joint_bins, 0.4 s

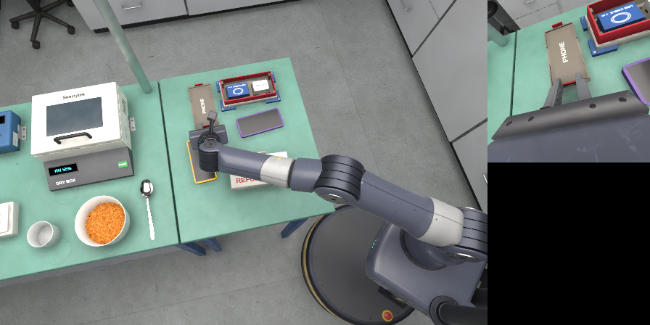R joints -16 77 29 -51 57 -98, 821 71 21, 55 -52 -66, -69 -73 0, 27. Torso joints 519. Base. Camera 454 383 977, 19 -27 -94, -83 -56 -1

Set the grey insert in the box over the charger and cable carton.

134 100 169 108 99 130 53 128 128 128 128
